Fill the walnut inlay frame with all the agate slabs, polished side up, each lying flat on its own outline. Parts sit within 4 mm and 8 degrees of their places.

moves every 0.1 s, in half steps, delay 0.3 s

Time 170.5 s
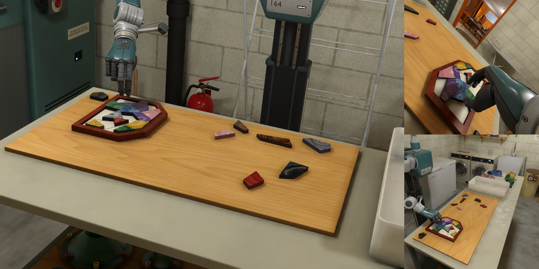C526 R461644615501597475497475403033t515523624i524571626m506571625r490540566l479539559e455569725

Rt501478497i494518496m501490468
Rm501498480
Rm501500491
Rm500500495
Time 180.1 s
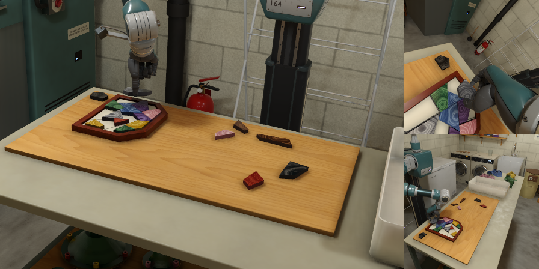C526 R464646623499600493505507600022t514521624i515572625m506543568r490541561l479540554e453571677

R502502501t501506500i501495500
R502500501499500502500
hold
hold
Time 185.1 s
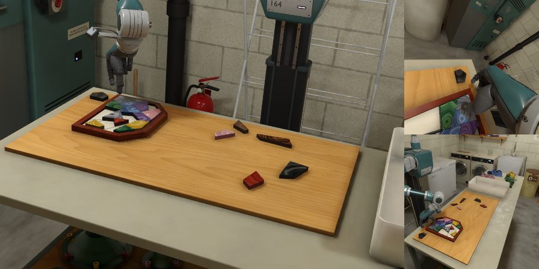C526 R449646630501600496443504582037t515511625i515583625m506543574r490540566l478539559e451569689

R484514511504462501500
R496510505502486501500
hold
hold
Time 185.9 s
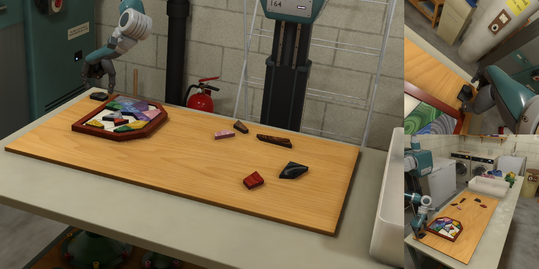C526 R439651636500600501406500533037t515511625i515583625m506543574r490540566l478539559e450569701

R500498500
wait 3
R504504501
R504512501
R504518501498500499500
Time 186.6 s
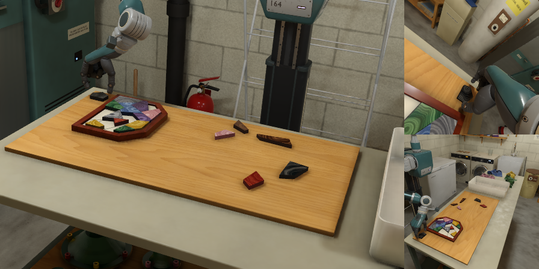C526 R439651636500600501406500534037t515511625i515583625m506543574r490540566l478539559e450569701

R502520501t500503500i500497500
R504518501t500506500i500496500m500500499r500500499
R504512501t500503500i500498500m500501500r499500500
R502504501t500504500i500497500m500500499r500500499
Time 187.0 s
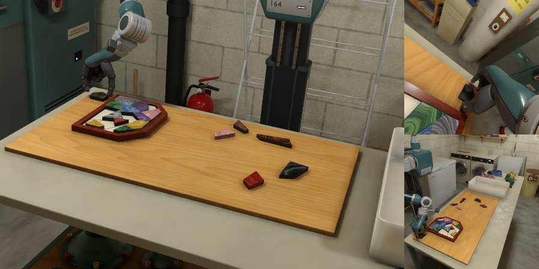C526 R439655636501600500406500534036t515511625i515582625m506543574r490540566l478539559e450570701

R502500501t500499500i500500501m500500501r500500501
Ri500501500
Rt500502500i500497500
Rt500505500i500494500
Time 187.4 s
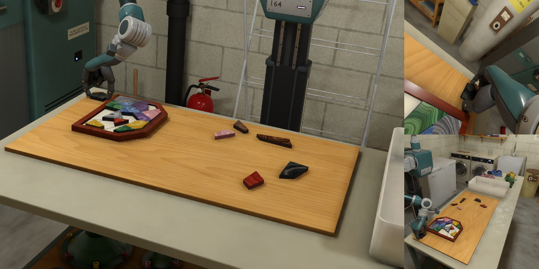C526 R439656636501600500406500534031t515515625i515579626m506543574r490540566l478539559e450570700

Ri500495500
Rt500501500i500499500
Rt500504499i500495499m500500498r500500498
Rm500500497r500500497l501501498
Rt500506499i500494499m500500497
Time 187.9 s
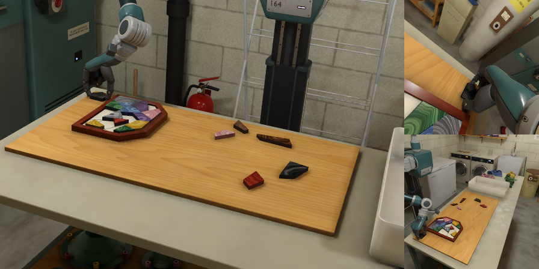C526 R439656635501600500406501534028t515517625i515577626m506543574r490540566l478539559e450570700

Rm500500497r500500497l501500497
Rm500500497r500500497l500500498
Rm500500497l500500498
hold
Rr500501499
R502492501
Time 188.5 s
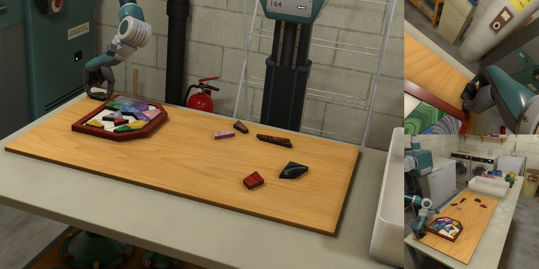C526 R439656636501600500406501534028t515517624i514576625m506544569r490540562l479540556e450570700

R502486501
R504474499
R506464489499502502500
R514456452499512502500
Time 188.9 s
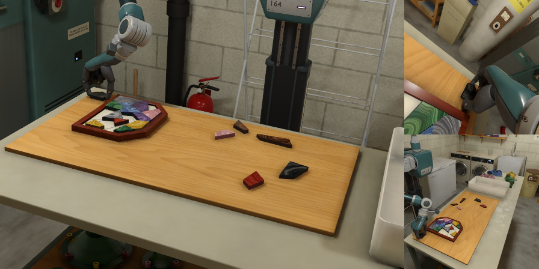C526 R439655635501600500406501534028t515517624i514576625m506543568r491541561l479540555e450570700

R523458413500522500500
R530470379502530501500
R533484363502536501500e529502345
R537498358499536502500e546508338
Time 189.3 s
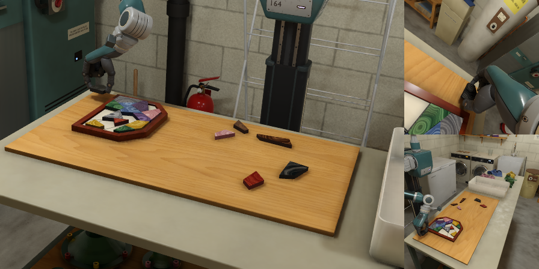C526 R441647626500600500409500541028t515517624i514576625m506543568r491541561l479540555e450568691

R536506367497536501500
R531508390497530501500
R523508419500522500500
R512508458500512500500
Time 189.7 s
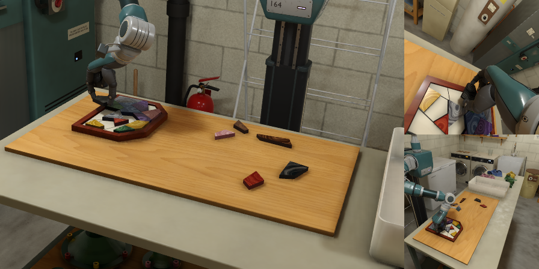C526 R448647597500600500423500563027t515517624i514576625m506543568r491541561l479540555e459570658

R504504487
hold
hold
hold
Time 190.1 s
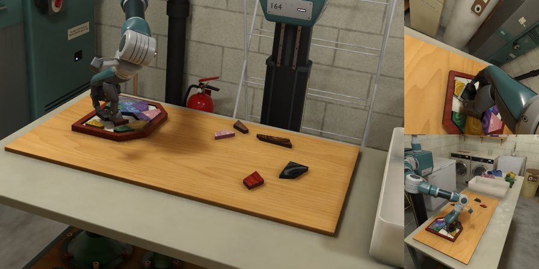C526 R451649585501600501430500572027t515517624i514576625m506543568r491541561l479540555e467574646

hold
hold
R504502501500498500500
R504504501501498498500
R504508501501498496500
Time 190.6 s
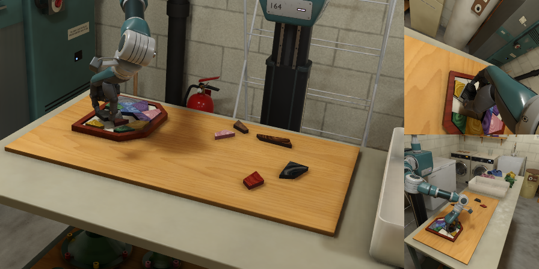C526 R451649585500600500430500571027t515517624i514576625m506543568r491541561l479540555e467574646

R504508499
R504508501
R501508503
R501510503
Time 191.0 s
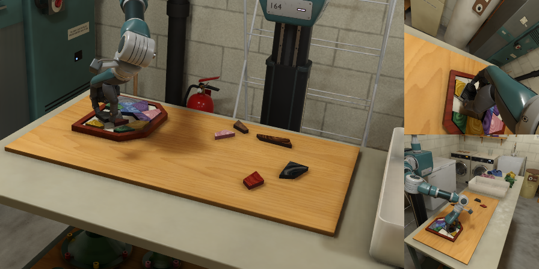C526 R451650585502600501429501570027t515517624i514576625m506543568r491541561l479540555e467575645

R503512503
R504508501
R502504501
hold
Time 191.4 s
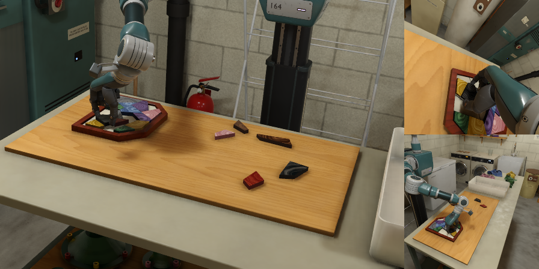C526 R451652585502600501429501570027t515517624i514576625m506543568r491541561l479540555e468576645

R503500503
hold
hold
Rt499504500i501496500
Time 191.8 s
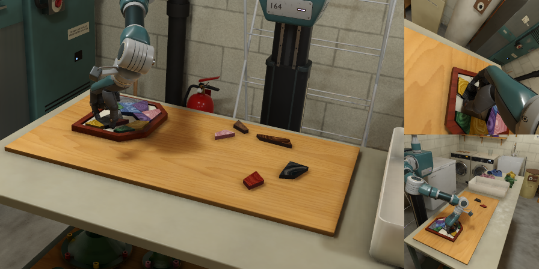C526 R451654585502600501429501570027t515517624i514576625m506543568r491541561l479540555e468576645

Rt500501500i501499500
Rt500499500i500501500
Rt500499500
Rt500498500i499502500
Rt500498500i500502500
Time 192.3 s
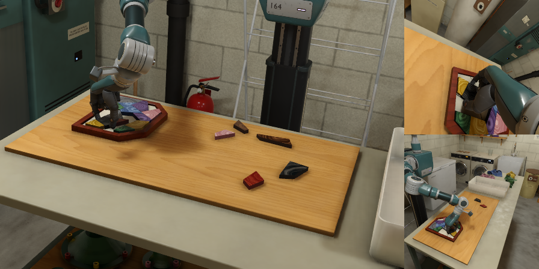C526 R451654585502600501429501570029t515516625i515577625m506543568r491541561l479540555e468576645

Ri500502500
hold
R502498501
hold
Rm500500502r500500501l500500501
Rm500500503r500500502l500500502
Rm500500504r500500504l500500503
Rm500500504r500499503l500500502
R504490501r500500502l500500502
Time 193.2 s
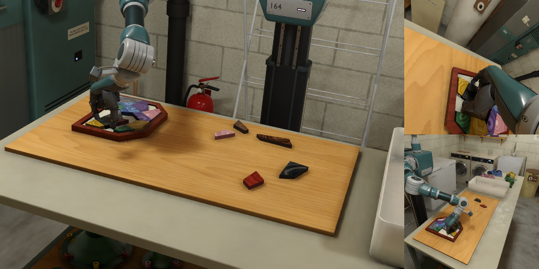C526 R451654585502600501429501570032t515514624i514579625m506543570r491541562l479540556e468576645

R504478501r499500502
R502468501
R501462503
R503466503l501499501
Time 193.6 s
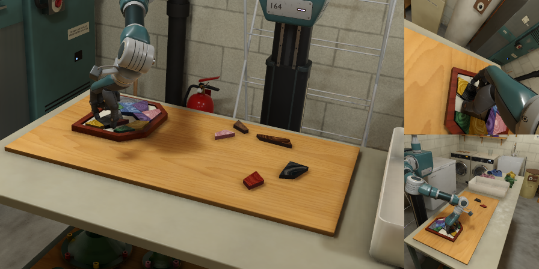C526 R451652585502600501429501570032t515514624i514579625m506543574r490540565l478540558e468575645

R504472501
R504484501
hold
R501498503
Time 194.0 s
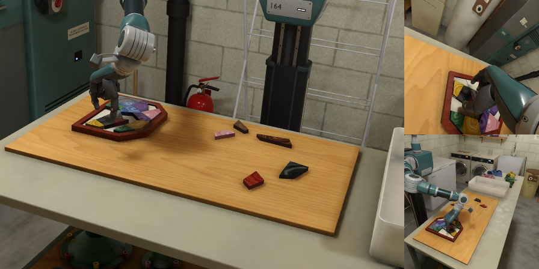C526 R451645585502600501429501570032t515514624i514579625m506543574r490540566l479539560e466572646

hold
hold
R504498501
Ri500502500
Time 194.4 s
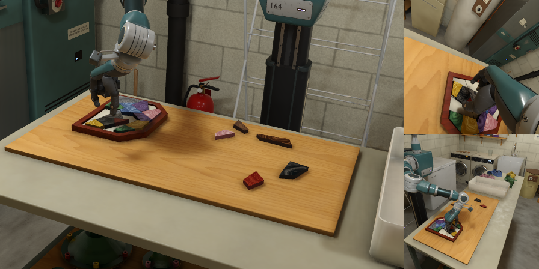C526 R451644585502600501429501570032t515514624i514579625m506543574r490540566l479539560e466572646

Rt500494501i500508501
Rt500485501i500517501
Rt501478499i501521499
Rt501480498i501517497
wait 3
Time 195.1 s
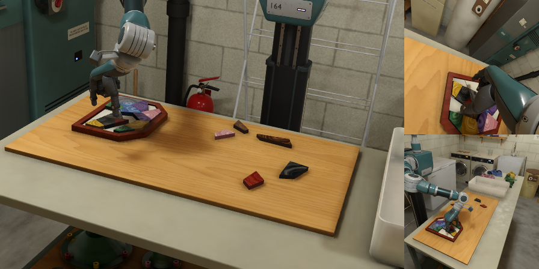C526 R451644585502600501429501570060t515497625i515599626m506543574r490540566l479539560e466572646

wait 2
R506498502t500510501i500494500
R513498500500504500500t500515501i500489500
R532498500500510500500t500515499i500488500
R553500499500514500500t500511493i500488491
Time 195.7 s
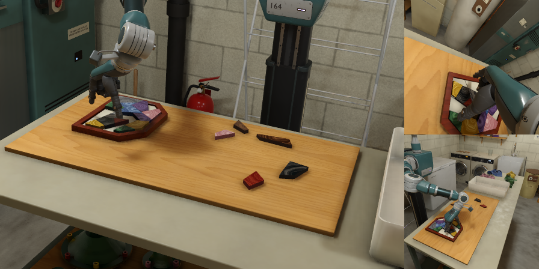C526 R451644585502600501429501570070t516488623i515602625m506543574r490540566l479539560e466572646

R581502498501522503500t500512486i501487483e525494468
R603504494499530502500t500511485i501489484e536482455
R620502494500536500500t500510488i501491490e545476448
R630504495500538500500t501509495i500495499e547490448
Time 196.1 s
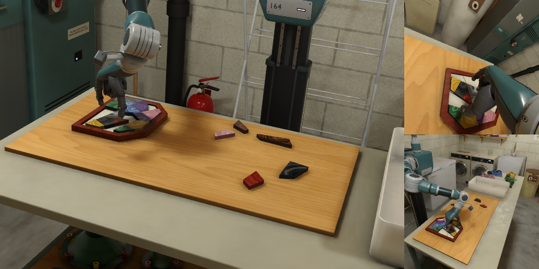C526 R459645585502600501435501576042t516507621i515585621m506543574r490540566l479539560e469572643

R635506495500540500500t501508497i501493498m500500499r500500499l500500499e549500453
R634506496500540500500t500502499i500498499m500500501r501500500l500501500e551504454
R635506495500540500500t500502499i500497499l500501500e553506456
R635506495500540500500m500500501l500500501
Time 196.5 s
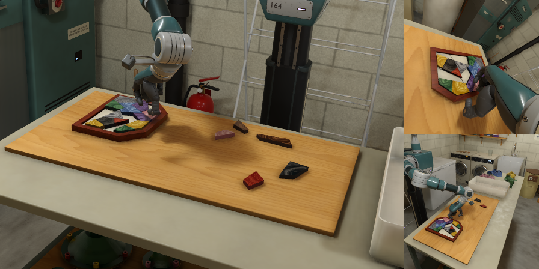C526 R484646584501600501457500590024t516520607i516574608m506543574r490540566l479539560e479569633

R635506495498540499500t500501500i500500501
R635506495499540497500t501507498i502491497m500500498r499500498l500500499
R635508495499540497500t500501500i500499500m500500499r499500500l500500499
R635508495500540500500
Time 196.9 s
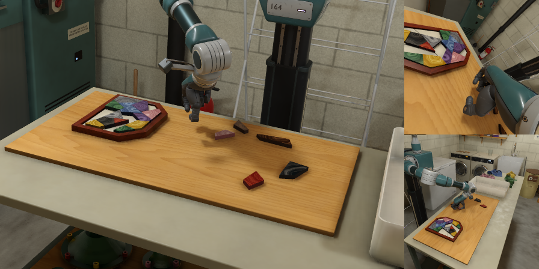C526 R512647582500600501485500599019t517523606i517570607m506543575r491540566l479539560e489571625

R631508493500538500500i499505502m500500501r500500501l500500501
R622512495498536499500t500498501
R601518496498530499500i500501500
R577522498498524499500
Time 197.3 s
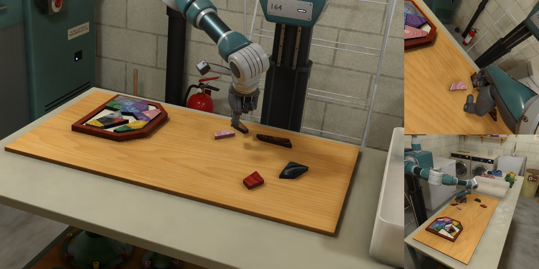C526 R540649581500600501514499599016t517525606i517569607m506543574r490540566l478539559e501576618

R549524498498514499500e526530498
R527524501498508499500e517532499
R512518502e508526503
R504510501e504518501
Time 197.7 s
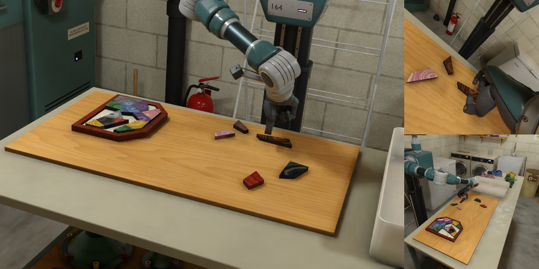C526 R560653580500600500533500594018t517524606i517570608m506543574r490540566l478539560e510581616

Re502510501
hold
hold
hold
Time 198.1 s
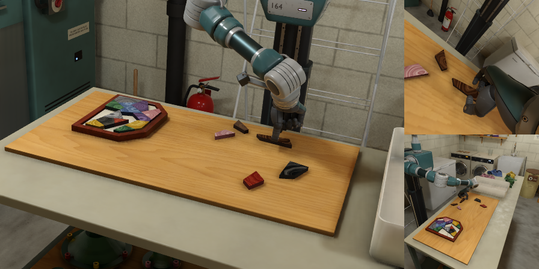C526 R562656579500600500536500593018t517524606i517570608m506543574r490540566l478539560e510585616

R501500503
hold
R501502503
hold
R501500503
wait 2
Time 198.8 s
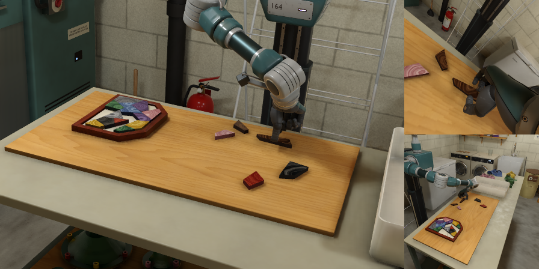C526 R562656580500600500536500593018t517524606i517570607m506543574r490540566l478539560e510585616

R501504504
R500508506502500501500
R500512506
R501514504
R501512504
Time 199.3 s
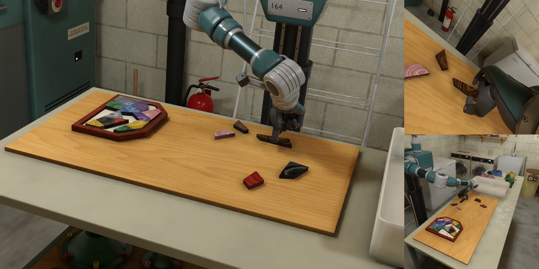C526 R562657580500600500535500593018t517524606i517570607m506543574r490540566l478539560e510585617

R501508503
hold
hold
Rt500503500i500497500
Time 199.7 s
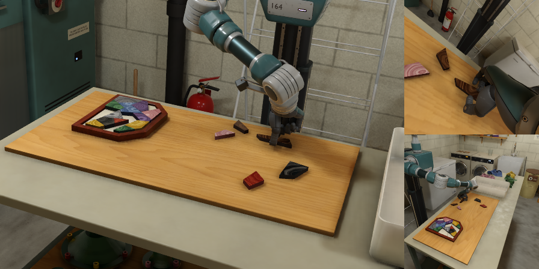C526 R562660581500600501535499593018t517524606i517570607m506543574r490540566l478539560e510587617

Rt501505500i501495500
hold
Ri500495500
Ri500495500
Rt500502500i500498500
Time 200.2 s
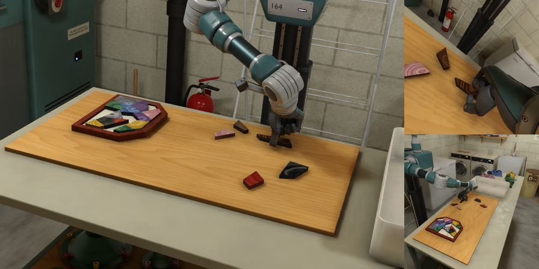C526 R562660581500600500535499593013t517527607i518566608m506543574r490540566l478539560e511587617

Rt499500499i500499499l501500499
Rt500503498i501497498m500500497r500500497l501500498
Rt500505497i501494497l501500497
Rm500500497r500500497
Rt500506498i501492497m500500497r500500497l501500497
